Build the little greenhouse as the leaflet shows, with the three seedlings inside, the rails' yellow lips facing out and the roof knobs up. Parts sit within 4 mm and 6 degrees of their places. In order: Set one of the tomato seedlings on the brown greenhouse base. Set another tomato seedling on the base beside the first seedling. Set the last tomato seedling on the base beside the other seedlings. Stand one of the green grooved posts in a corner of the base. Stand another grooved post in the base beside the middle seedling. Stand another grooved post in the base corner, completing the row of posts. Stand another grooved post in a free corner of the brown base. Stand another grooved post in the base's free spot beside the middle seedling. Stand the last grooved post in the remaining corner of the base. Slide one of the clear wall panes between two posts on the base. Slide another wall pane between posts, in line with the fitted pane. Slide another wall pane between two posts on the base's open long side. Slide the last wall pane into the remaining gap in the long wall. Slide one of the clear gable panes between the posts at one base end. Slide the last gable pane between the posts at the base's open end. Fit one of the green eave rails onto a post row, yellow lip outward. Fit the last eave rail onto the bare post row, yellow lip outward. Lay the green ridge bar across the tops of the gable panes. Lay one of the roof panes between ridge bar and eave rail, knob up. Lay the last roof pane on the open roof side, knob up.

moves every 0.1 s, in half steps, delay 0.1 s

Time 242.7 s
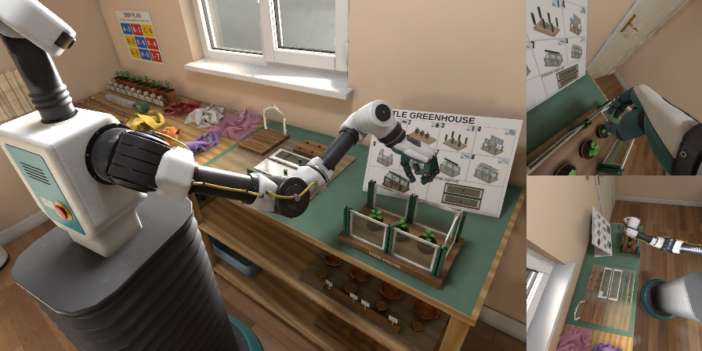C535 R586644437509599491596489475014t515533624i523561626m506561625r490540566l478539559e493625406

R459494590503470499500
R463492583503472499500
R468494567503478499500
R475494548503484499500
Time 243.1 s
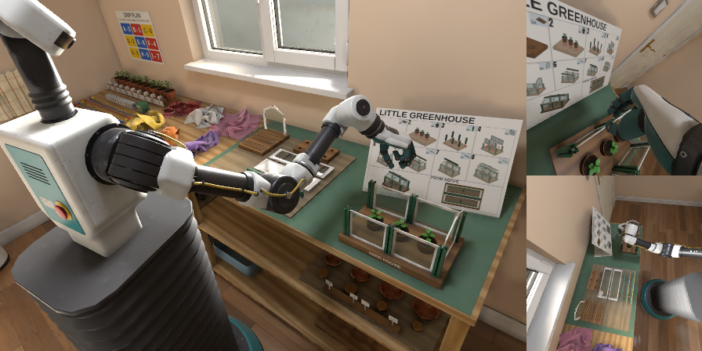C535 R578644456511599494599488496014t515532624i523561626m506561625r490540566l478539559e488627414

R486496527503490499500
hold
hold
hold
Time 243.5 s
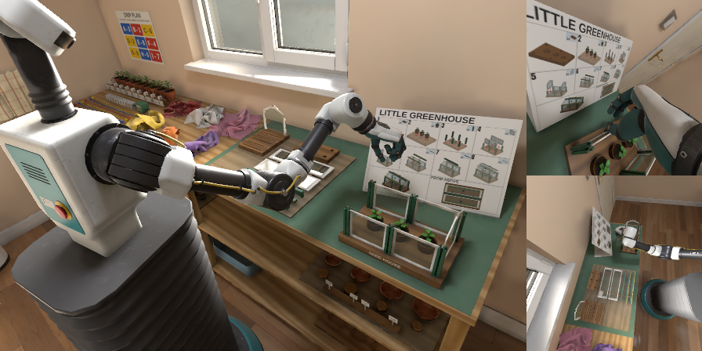C535 R576644461512599496599488502014t515532624i523561626m506561625r490540566l478539559e487627415

hold
B500500501
B504502508
B512506520
B520511534
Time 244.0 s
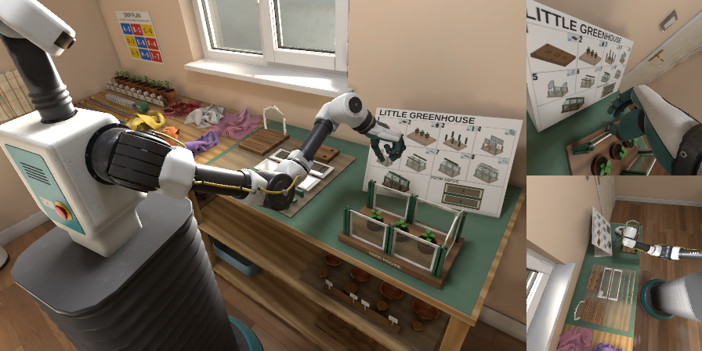C535 R575644465512599497599488503014t515532624i523561626m506561625r490540566l478539559e487627421

B527516548
B533519558
B537522566
B539524571
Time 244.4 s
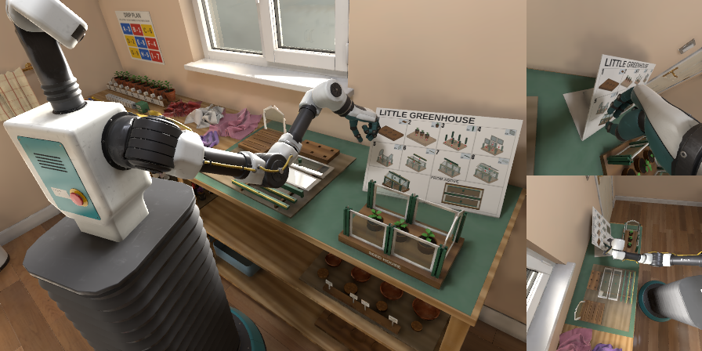C535 R563644508512599499598488518014t515532624i523561626m506561625r490540566l478539559e481627453

B539524572
B539523571
B536522566
B532519559
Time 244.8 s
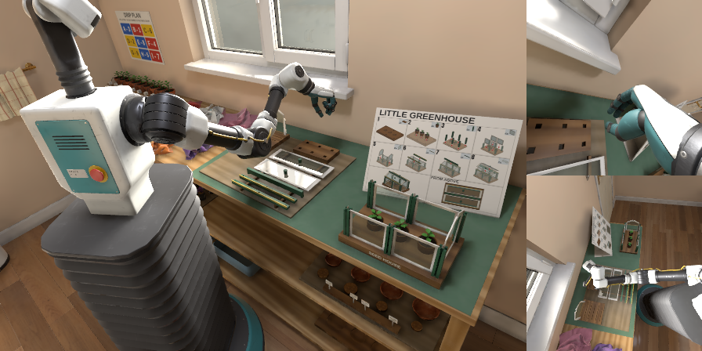C535 R539644557512599501592488536014t515532624i523561626m506561625r490540566l478539559e472627482

B527515548
B519510534
B511506520
R501494493
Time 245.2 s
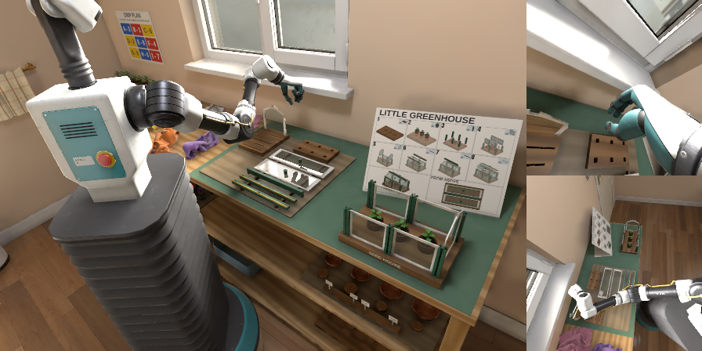C535 R512644593512599502586488550014t515532624i523561626m506561625r490540566l478539559e458628509

hold
hold
hold
hold
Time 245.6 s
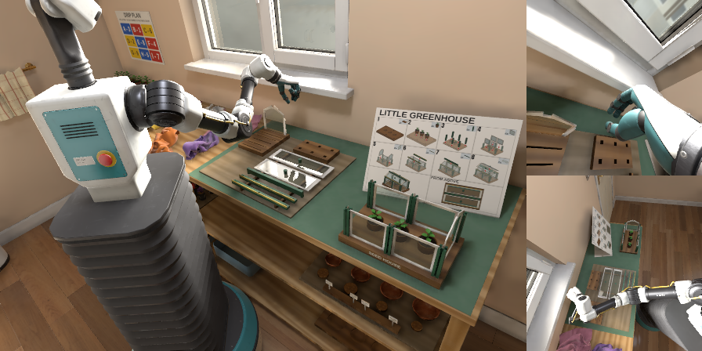C535 R513644593512599503585488551014t515532624i523561626m506561625r490540566l478539559e458627509

hold
hold
hold
R482500510501494502500
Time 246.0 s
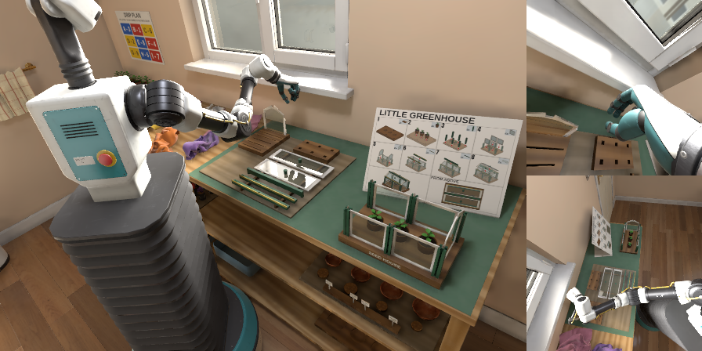C535 R512644594512599503585488551014t515532624i523561626m506561625r490540566l478539559e458627509

R464506526499486503500
R450510541499480503500
R442512548500478504500
R439512547501476506500
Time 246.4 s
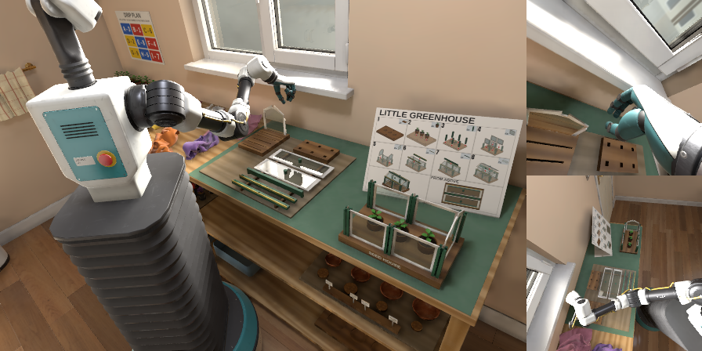C535 R504646600510599503580490560014t515532624i523561626m506561625r490540566l478539559e452626513

R442512543500476504500
R454508537502482504500
R465506528502486504500
R480502513501492502500
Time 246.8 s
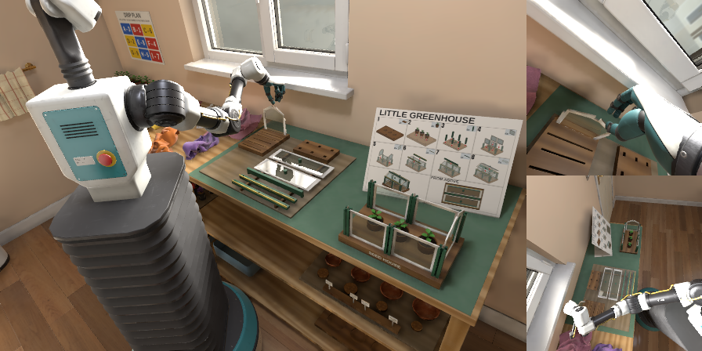C535 R493650610505600505570493571014t515532624i523561626m506561625r490540566l478539559e447624517

R492498502
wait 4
R499496498
hold
R499496498
hold
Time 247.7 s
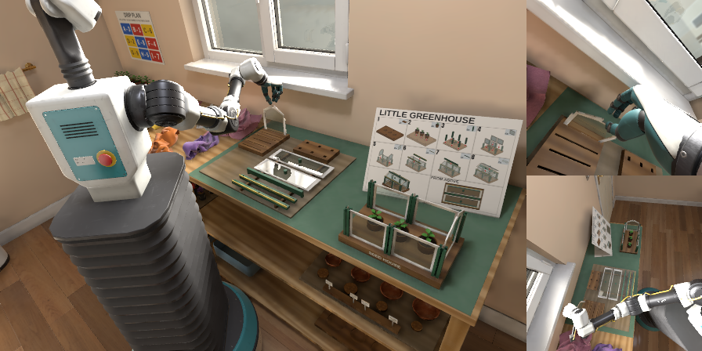C535 R492650611505600505568493573014t515532624i523561626m506561625r490540566l478539559e447624517

hold
R496512497
R495528498
R494538497
R495534496
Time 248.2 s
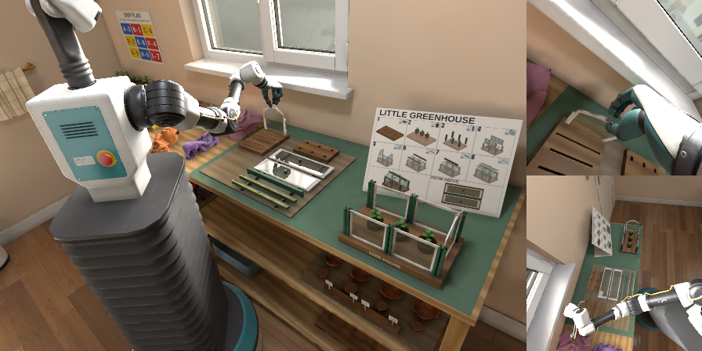C535 R492656611505600505568493573014t515532624i523561626m506561625r490540566l478539559e446625516

R497528495
R498522496
R496510497
hold
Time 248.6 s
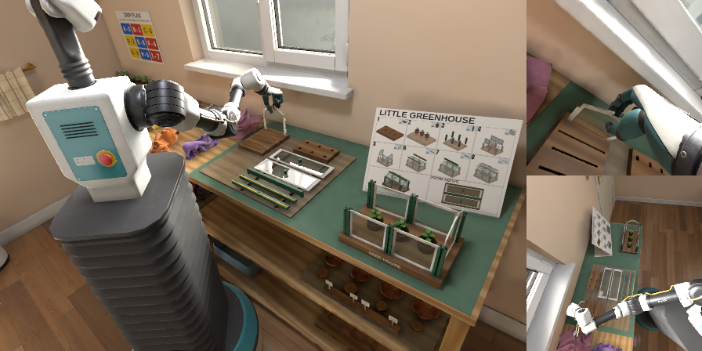C535 R492661611505600505568493573014t515532624i523561626m506561625r490540566l478539559e446627515

hold
R499496498t500505500i500494500m500495500
hold
Rt500505500i500494500m500495500
Rt500505500i500494500m500495500
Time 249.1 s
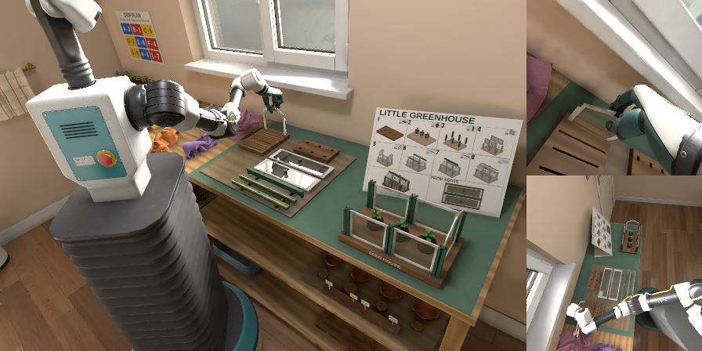C535 R492661611505600505568493573005t515537624i524556626m506557625r490540566l478539559e446627515

Rt500504500i500495500m500495500
Ri500497499m500495500
Rt500506498i499496498m500498499
Rt501512495i499494497m500497497r500500498l500500498
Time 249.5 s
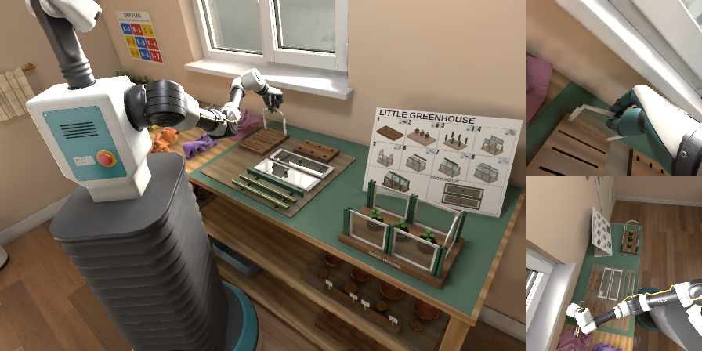C535 R492661611505600505568493573000t515538625i524553626m506553626r490540566l478539559e446627515

Rt501516494i498492497m499495496r500500497l501500497
Rt501514494r500500497
Rt501514495m499494497r500500497l501501497
Ri498491497m500494497r500500497
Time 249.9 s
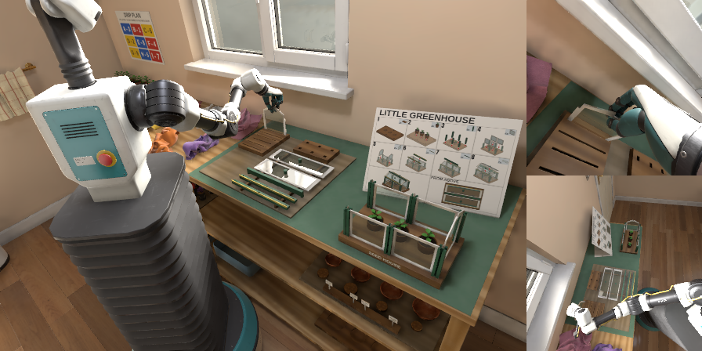C535 R492661611505600505568493573000t515540624i524553626m506553625r490540563l479539556e446627515

Rr500500497l500500498
R496492497r500500497l500500498
R496478497
R496458497500498500500r500501498l500501498
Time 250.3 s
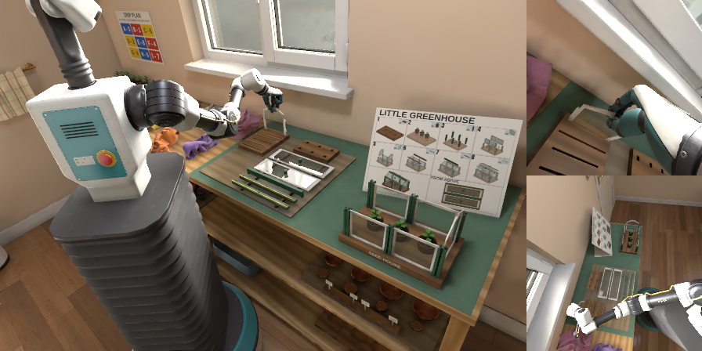C535 R491661611505600505568493573000t515539624i525552626m506553625r490540559l479540553e446627515

R495438491502492499500
R491430484502482499500
R487436475500472500500t502515495r499501499l500501499
R486442471500466500500
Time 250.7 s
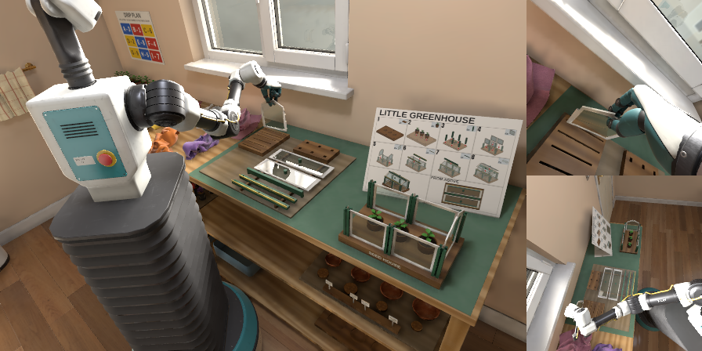C535 R491650610505600506564492577000t515539624i524552626m506553625r490541558l479541552e447627514

R483448468500462500500
R483446468500462500500r500501499
R483446468500460500500
R483446468503460501500
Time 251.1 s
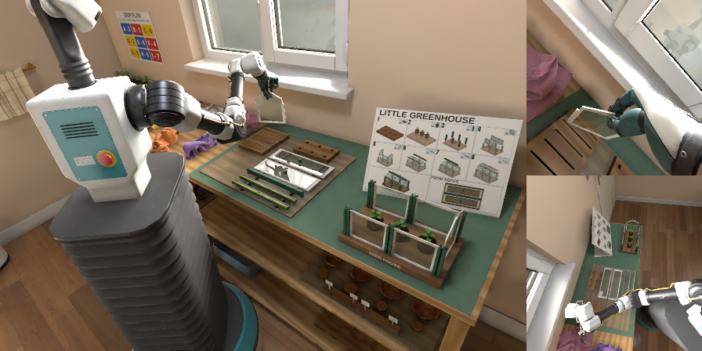C535 R487638603503600508538492592000t515539624i524552626m506553625r490542556l478542551e456629509

R483448468501462502500
R483448468501462502500
R482446471501462502500
R484446470500462500500
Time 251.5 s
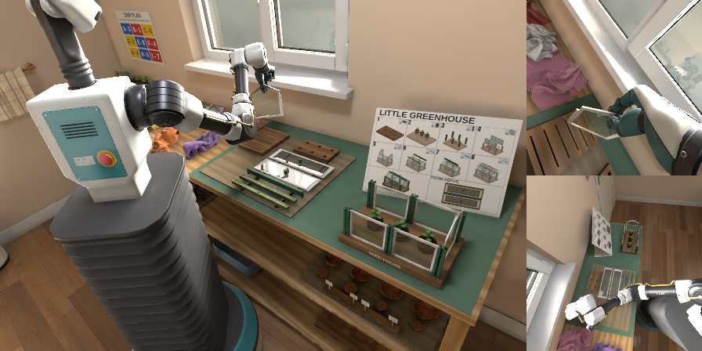C535 R484629597501600509514491599000t515539624i524552626m506553625r490542556l478542551e463628505

R484448470500462500500
R485452472501464502500
R487458475501472502500
R489466481501478502500t503515494r500501499
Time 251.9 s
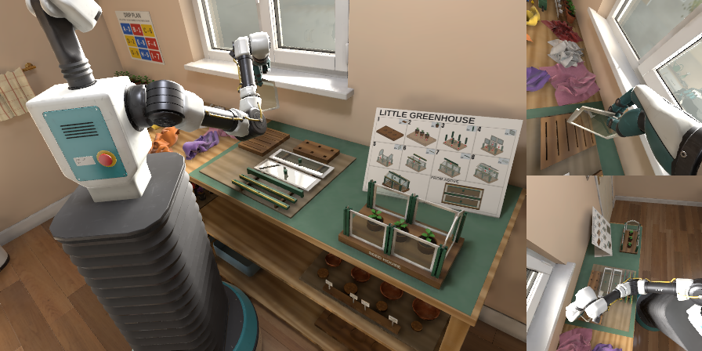C535 R481619591499600510486490599000t515539624i524552626m506553625r490542556l478542551e472623503

R492480490501488502500
hold
hold
hold
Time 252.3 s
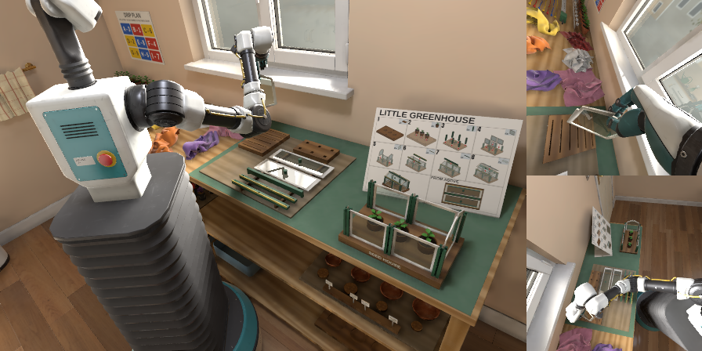C535 R479615589498599510476489597000t515539624i524552626m506553625r490543556l478542551e475620502

hold
B498499500
B496497501
B493495502
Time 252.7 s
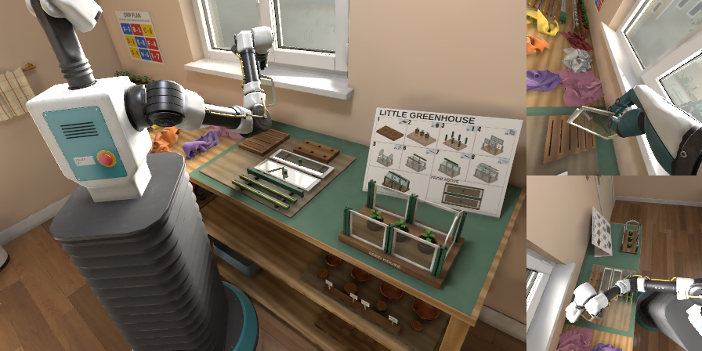C535 R480615589497599510476489597000t515539624i524552626m506553625r490543556l478542551e475620501

B489494502
B485492502
R497494495 B482490502
B480488503
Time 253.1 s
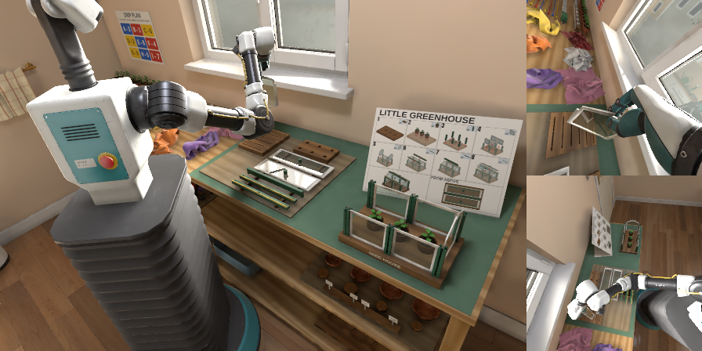C535 R482615584497599510476489596000t515539624i524552626m506553625r490543556l478542551e479620495

B477486504
B475484504
B471483504
B469481505
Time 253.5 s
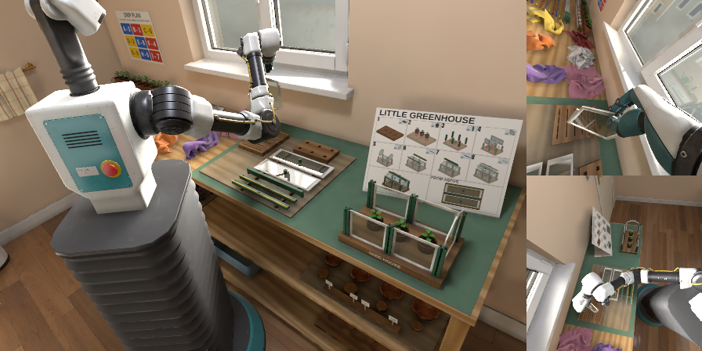C535 R486615576497599510475489596000t515539624i524552626m506553625r490543556l478542551e483620488

B467480506
B464478506
B462477506
B460476506
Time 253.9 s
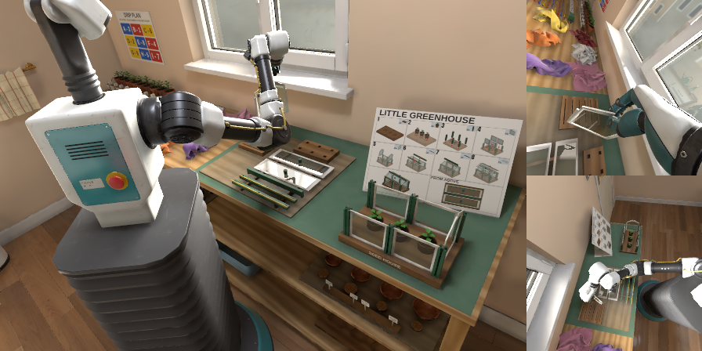C535 R493615561497599510473489596000t515539624i524552626m506553625r490543556l478542551e493620472

B459476506
Rt503515495m499495498 B458475506
B456473507
B454472508
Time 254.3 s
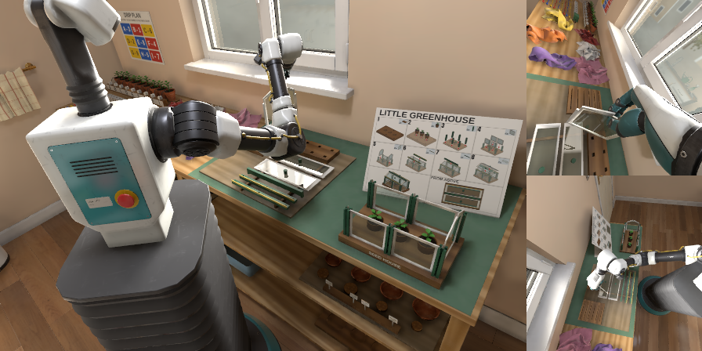C535 R502615545497599510471489595000t515539624i524552626m506553625r490543556l478542551e503620456

B453472508
Rt504515494i497491496 B453471507
B453471507
B452471508
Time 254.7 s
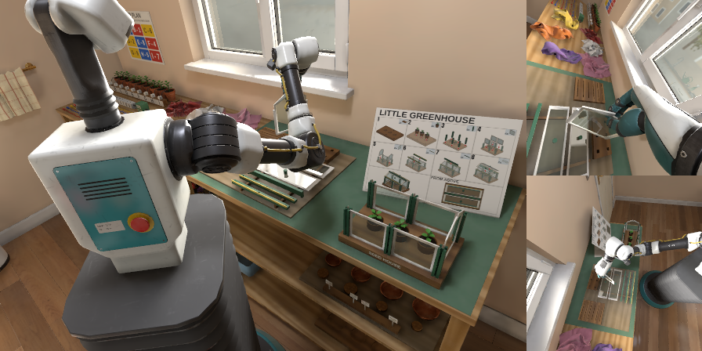C535 R512615527497599510469489594000t516539624i524552626m506554625r490543556l478542551e516620438

B452471508
B453471507
B453472507
B453472507
